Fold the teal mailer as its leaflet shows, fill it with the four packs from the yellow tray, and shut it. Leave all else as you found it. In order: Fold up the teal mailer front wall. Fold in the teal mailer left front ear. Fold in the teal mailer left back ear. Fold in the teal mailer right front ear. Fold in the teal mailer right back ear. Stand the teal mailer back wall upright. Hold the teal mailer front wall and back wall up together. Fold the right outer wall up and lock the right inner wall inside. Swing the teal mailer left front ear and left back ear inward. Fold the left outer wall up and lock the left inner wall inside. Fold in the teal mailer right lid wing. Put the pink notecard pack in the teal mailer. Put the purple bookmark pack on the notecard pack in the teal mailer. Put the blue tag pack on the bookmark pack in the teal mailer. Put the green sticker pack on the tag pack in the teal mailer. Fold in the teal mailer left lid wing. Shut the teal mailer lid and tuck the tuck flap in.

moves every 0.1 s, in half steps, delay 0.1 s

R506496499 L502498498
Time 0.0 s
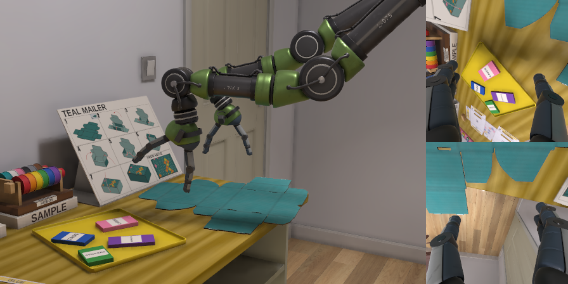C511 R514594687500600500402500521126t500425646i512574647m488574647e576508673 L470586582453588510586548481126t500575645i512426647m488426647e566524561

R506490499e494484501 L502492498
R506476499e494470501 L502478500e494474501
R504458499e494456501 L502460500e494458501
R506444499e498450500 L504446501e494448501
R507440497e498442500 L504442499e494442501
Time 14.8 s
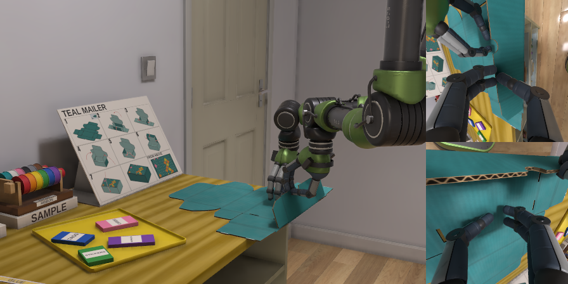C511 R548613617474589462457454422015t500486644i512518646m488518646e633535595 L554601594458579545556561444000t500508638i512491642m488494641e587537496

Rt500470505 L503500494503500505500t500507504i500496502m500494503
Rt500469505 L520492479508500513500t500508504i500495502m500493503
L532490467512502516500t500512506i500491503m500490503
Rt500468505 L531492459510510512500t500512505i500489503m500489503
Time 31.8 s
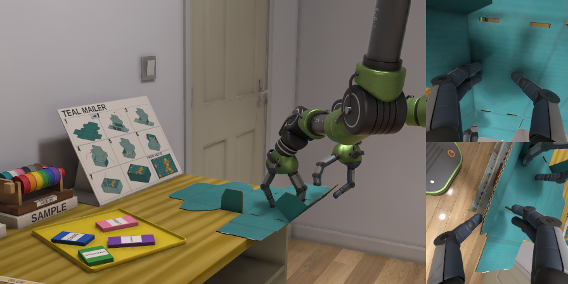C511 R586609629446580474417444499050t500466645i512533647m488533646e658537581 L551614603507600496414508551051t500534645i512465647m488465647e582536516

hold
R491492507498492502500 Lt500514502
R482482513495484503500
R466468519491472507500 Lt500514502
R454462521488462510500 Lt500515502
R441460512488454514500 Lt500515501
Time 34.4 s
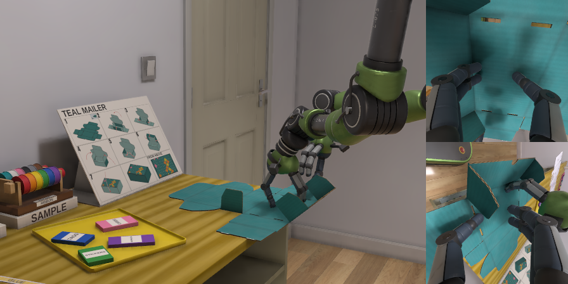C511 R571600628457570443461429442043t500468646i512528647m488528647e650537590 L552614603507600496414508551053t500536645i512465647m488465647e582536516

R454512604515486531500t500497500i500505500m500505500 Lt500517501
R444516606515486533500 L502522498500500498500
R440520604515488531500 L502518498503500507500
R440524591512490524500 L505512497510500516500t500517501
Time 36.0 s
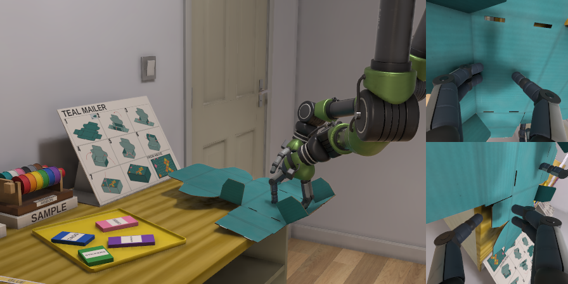C511 R553609659444563446489430430050t500466646i512533647m488533647e632532613 L553614603476596514417472549051t500535645i512468646m488466646e585537505

Li500495501
R503498494
Li500497500m500501500
R503498494 Li500498500m500503500
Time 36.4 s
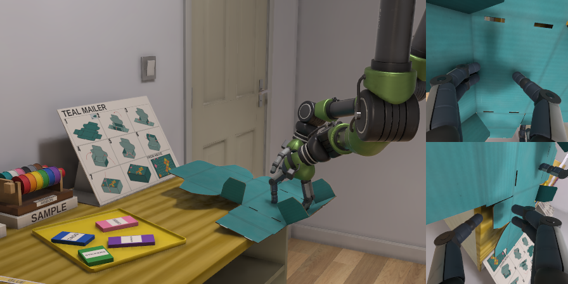C511 R553609659444563446489430430050t500466646i512533647m488533647e633532613 L553614603476596514417472549057t500536646i512463647m488462647e585537505

hold
Li500499500
Li500499500m500502500
Li500501500
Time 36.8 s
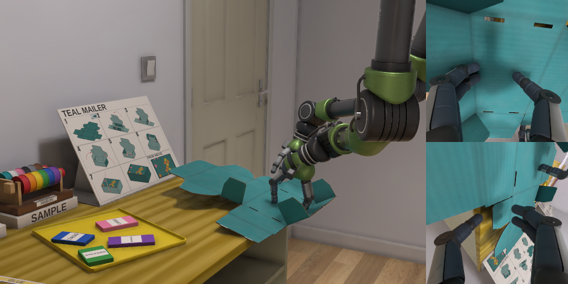C511 R553609658444563446489430430050t500466646i512533647m488533647e633533612 L553614603476596514417472549056t500536646i512462647m488464647e585537505

R498498498 Lm500502500
R491498494
R484498489 Li500502500
R476498476 Lm500502499
R471498465 Li500502500
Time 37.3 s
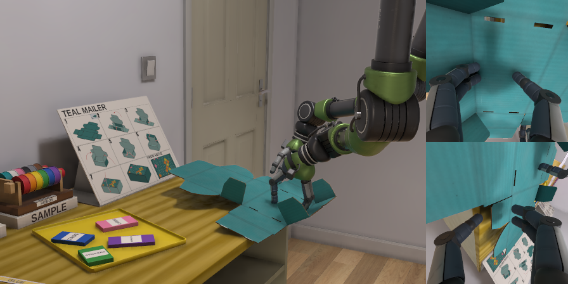C511 R552609658444563446489430430050t500466646i512533647m488533647e632532612 L553614603476596514417472549055t500536646i512463647m488465647e585537505

R474498459 Li500503500m500501500
R480500462 L500500500500500498500m500499500
R488500476 L496500501495500491500i500503500
L493500505490500484500i500503500
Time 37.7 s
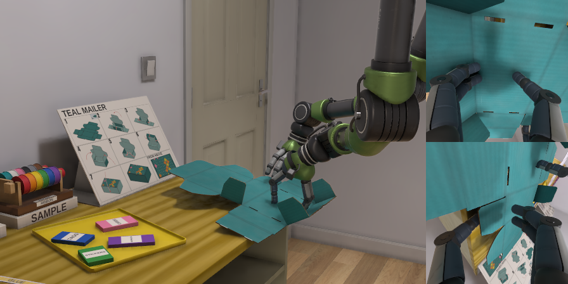C511 R548609652444563446489430430050t500466646i512533647m488533647e632533610 L553614603476596514417473549054t500536646i512464647m488466646e585537505

R497498495 L487500508484500473500
L484504510479500466500
L487508508478500462500i500502500
L489514506478500462500
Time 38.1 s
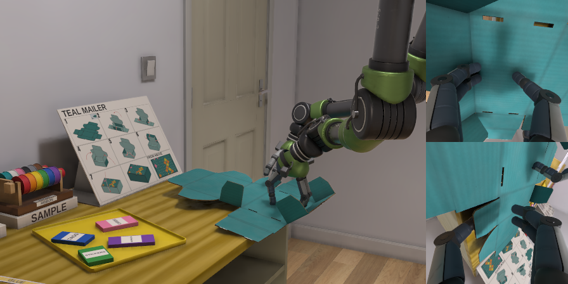C511 R547609651444563446489430430050t500466646i512533647m488533647e632533609 L552614604488599507415487550053t500535645i512465647m488465646e585537509

L491516505481500466500i500503500
R500496498 L493518503484502473500
R499488496 L500520500t500505501i500501500
R495476491502502498500t500502500 Lt500507502i500499500
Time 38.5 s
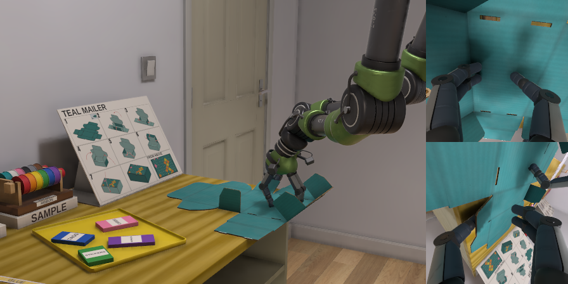C511 R547609651444563446489430430051t500465646i512533647m488533647e632533609 L550614605506600497414507550049t500531644i512466647m488465646e582536517

R491464478 Lt500509503
R485456467504502499500i500499500m500499500 Lt500510503
R479460454t500511498i500492499m500492499 Lt500511503
R474472447504500499500t500521495i500485497m500485497 Lt500513503
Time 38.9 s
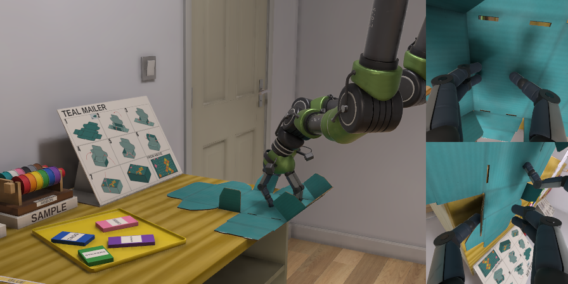C511 R546604648444564447488431429052t500464646i512533647m488533647e634534606 L550614605508600495414510551048t500530644i512466647m488465646e581535518

R467492442502500498500t500529489i500478494m500478494 Lt500514503
R465512441503500496500t500517494i500488497m500488497 Lt500515504
R464530447502502498500t500490505i500507503m500506503 Lt500515504
R471542457502502498500t500480508 Lt500516503
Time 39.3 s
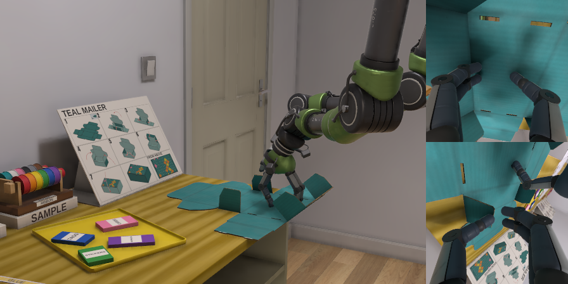C511 R541602639445566449487432427007t500490638i512514642m488514642e635535602 L550614605508600495414509551049t500532644i512466647m488465646e581536518

R477542470502502498500t500479507 L505524497t500517503
R485536479t500486503m500504501
R489526490i500501500 Lt500518502
R494514497500500498500t500496501 Lt500519502
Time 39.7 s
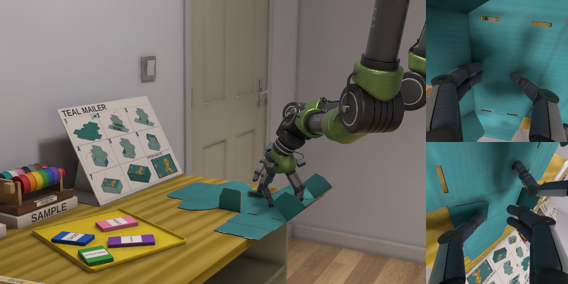C511 R537608633445567450485434427039t500469647i512525647m488524647e633535601 L550614605508600496414509551050t500532645i512466647m488465646e581536518

R495506503495500493500t500496501 Lt500519502
R498496514490500486500t500504500i500497500m500497500
R499482528484500477500t500507498i500495499m500495499 Lt500519501
R501470543481500468500t500517495i500488497m500488497 Lt500520501
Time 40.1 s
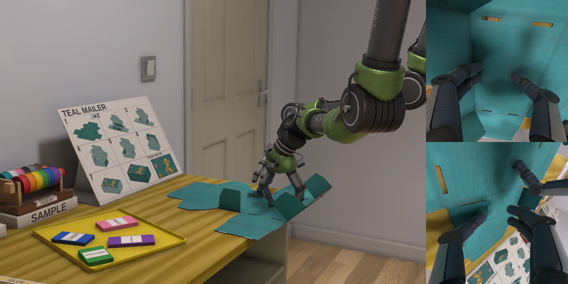C511 R537608633447568450483434427037t500471646i512525647m488525647e631534602 L550613605508600496414509550051t500534646i512466647m488465646e581536518

R502466551480500464500t500523491i500483494m500483494
R503472553478502462500t500498501i500502501m500502501 Lt500521501
R505482554478502462500m500508503 Lt500522501
R504490549480502462500
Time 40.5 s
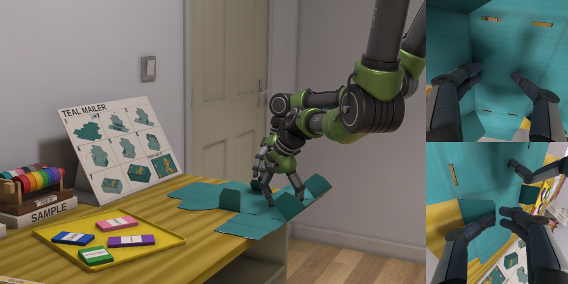C511 R538604640459571443471430434006t500489641i512512643m488512643e622530611 L550614605508600495414509551051t500533646i512466647m488465646e581536518

R505496541483502467500
R505498531488502476500 Lt500523500
R503498519
R500500510497500493500 Lt500524500
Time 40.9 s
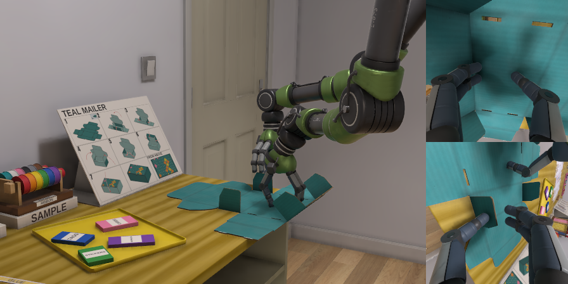C511 R539602647471571436457431442027t500477645i512521646m488521647e610521622 L550614605508600495414509551051t500534645i512466647m488465646e581536518

Lt500524501
R497500504500500498500 Lt500522501
Lt500522501
hold
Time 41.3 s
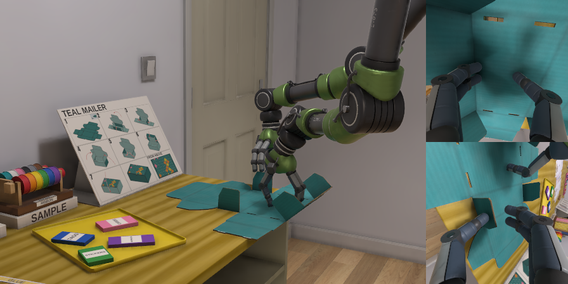C511 R539602648473571435455431443028t500477645i512521646m488522647e608519623 L551614605508600496414509551054t500537645i512466647m488465646e581536518

R498502500
R496504499505498493500 Lt500521501
R492506499513496484500
R488510498520494477500
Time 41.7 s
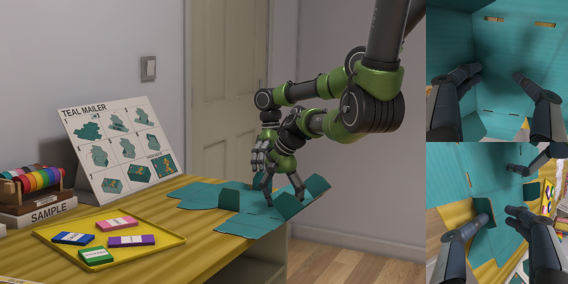C511 R539602648474572436454432442028t500477645i512521646m488522647e608519623 L551614605508600496414509551054t500537645i512466647m488465646e581536518

R484512499525494472500t500501500i500499500m500498500
R486514500527494470500t500503499i500498499m500497499 Lt500520501
R489516502529492470500t500509497i500493498m500492498
R495520503527492474500t500515495i500489497m500489496
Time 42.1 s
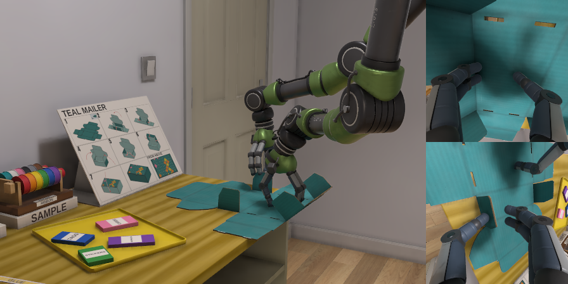C511 R538604648486582445448446434026t500478645i512521646m488520647e602515623 L551614605508600496414509551054t500537645i512466647m488465646e581536518

R501520506524492478500t500517493i500486495m500487495
R505516507519496485500t500511496i500490497m500491497
R503510505t500509497i500491498m500491498
Ri500492498m500492498 Lt500520501
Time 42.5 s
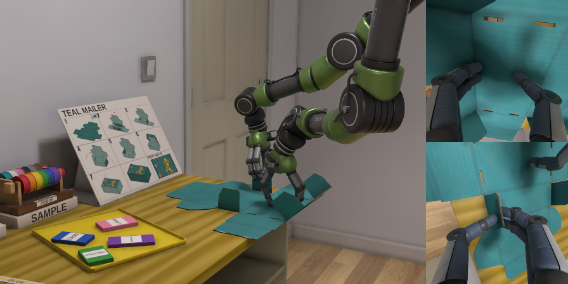C511 R538607648499590456445463425000t500493640i512510643m488509643e594510622 L551614605508600496414509551054t500537645i512466647m488465646e581536518

Rt500508498i500491497m500490497
Rt500508497i500490496m500489496 Lt500519501
Lt500519502
R500508500t500509497
Ri500489497m500489496
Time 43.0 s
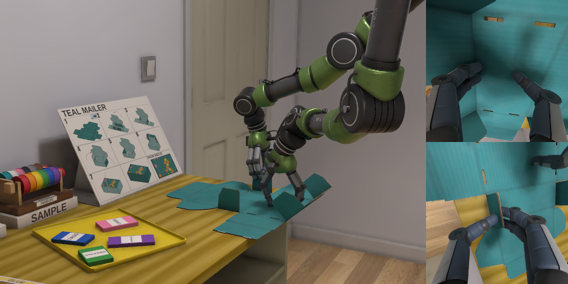C511 R538607649500591459445466424000t500494640i512509644m488509644e594510621 L551613605508600496414509551054t500537646i512466647m488465646e581536518

Ri500489496 Lt500519501
Rt500509496i500488495m500487495 L500528498495500493500
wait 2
Lt500518500
hold
R500508500500500502500
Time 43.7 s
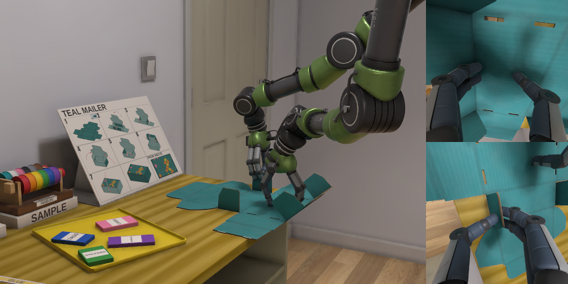C511 R538607649500591459445466424000t500494641i512509644m488509644e594510621 L551613605507600496414508550054t500537646i512466647m488465646e581536518

R502506498503500507500
R509502495508500513500 L501526496
R518496489514498525500
R525490484517498531500 L501526496
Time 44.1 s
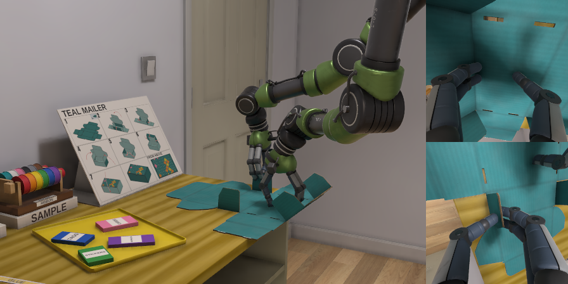C511 R538607649496592461446466423000t500494641i512509644m488509645e598514619 L550614605508600496414509550054t500536645i512466647m488465646e581536518

R532488481520500536500
R534488479522500538500
R534492477522500538500
R534496477522500538500m500486494
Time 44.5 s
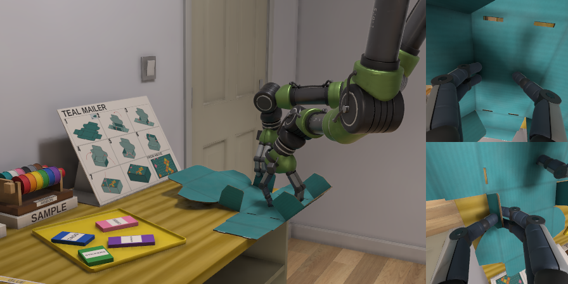C511 R541604647478594473453465419000t500494641i512509644m488508645e617528608 L550614605508600496414509550053t500536645i512466647m488465646e581536518

R536500478522500538500
R536504478522500538500
R538508478522498538500 Lt500519501
R538512476520498538500
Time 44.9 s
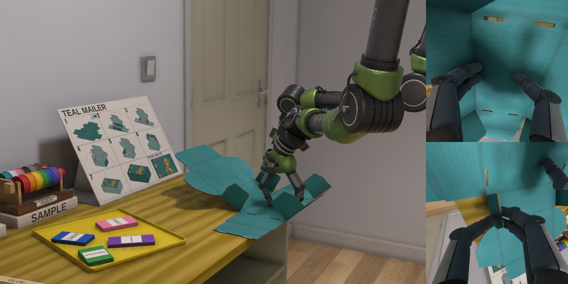C511 R545603645458590485461467414000t500494641i512509644m488508645e634535598 L550614605508600496414509550053t500536645i512466647m488465646e581536518

R540518476520498536500
R543524475517500533500
R545532471514500527500
R548540469509500518500 L501524496
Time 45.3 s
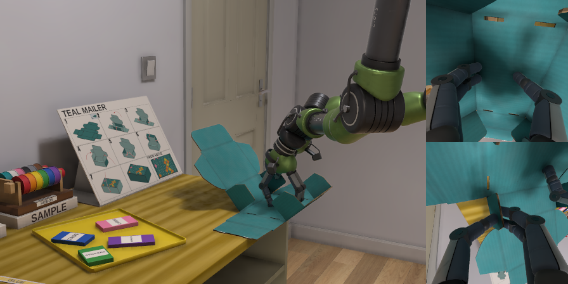C511 R550603642441580494468470410000t500495641i512509644m488508645e650537590 L551614605508600496414509551054t500537645i512466647m488465646e581536518

R543542473506500511500t500510496i500488495m500488495 L505518493
R534540479503500507500 L512512490
L516504487
R511522494500500500500t500507497i500485493m500487494 L518498487t500512501
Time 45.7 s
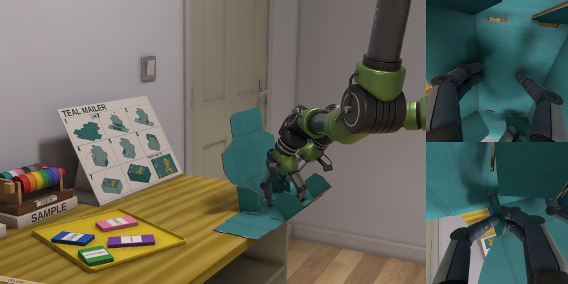C511 R556607638434575498470471409000t500497639i512511646m488509645e659537584 L552613604508600495414509551060t500543646i512466647m488465646e582536517

L518494487t500508501
L514488488499496496500t500502500
L505480493504486499500t500497500
Rt500505499i500484492m500486494 L496466499514468502500t500489499
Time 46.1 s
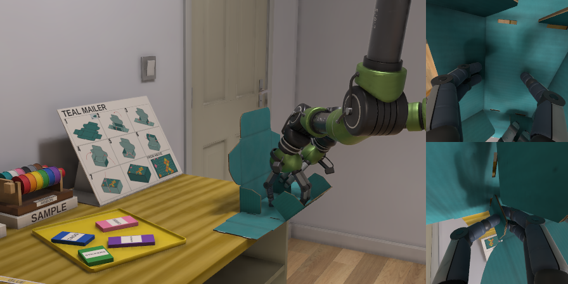C511 R557608638434575498470471409000t500497639i512511646m488510645e661537583 L555612602510599495414511550068t500551647i512466647m488465646e582536515

L483448507525444506500t500487499
L474434508534422506500
L473428506535404498500t500494499
R505510497 L476430498535396488500
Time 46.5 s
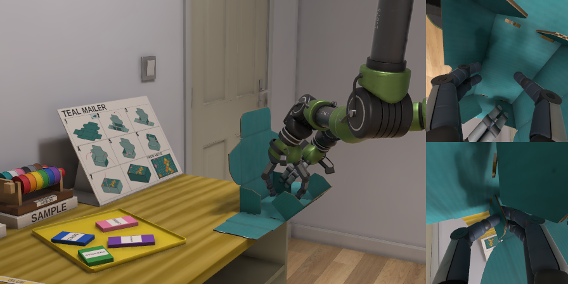C511 R557608638434575498470471409000t500497639i512511646m488509645e661537583 L552604603507599511403504522055t500538646i512466647m488465646e583537511

R507510495 L482438489533394473500
R512510492 L485448481531394463500
R514510490 L490452476530396454500
R516508488 L492456472527396450500
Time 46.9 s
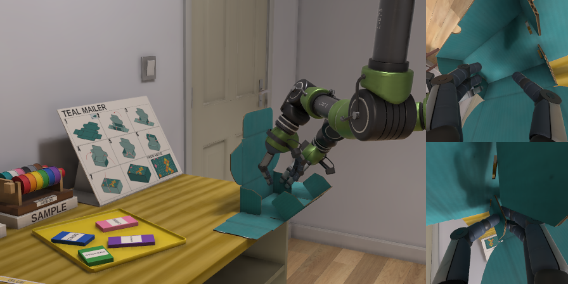C511 R558608638434575498470471409000t500497640i512511646m488509645e662537583 L549594602508594533408520467054t500536645i512466647m488465646e584537507

R516506488 L493462468521400445500
R516506488 L493470466516402438500
R514506490 L494478464512406431500
R512506492 L492486464509410424500
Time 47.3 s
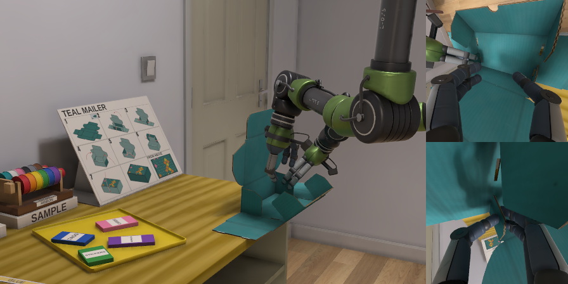C511 R559608636434575498470472409000t500496640i512510646m488509645e663537582 L548588598512585551450550429054t500536645i512466647m488465646e584537503

L490492464505412420500
L492496464504412417500t500502500i500498500m500498500
L496506465502414415500
L498516465500414415500t500504500i500495500m500495500
